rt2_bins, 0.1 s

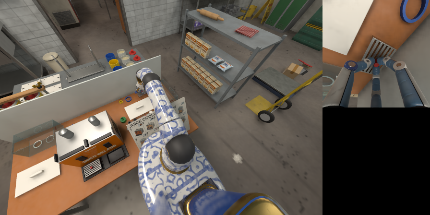R 725 -83 47, 22 2 -97, 97 8 22, 8, tips 0 -12 146, 10 5 146, -11 6 146. Base. Camera 2 116 878, 47 -27 -84, -49 -87 0

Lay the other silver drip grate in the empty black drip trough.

0 127 130 140 128 128 128 255 128 128 128 128 128 128 128 128 128 128 128 128
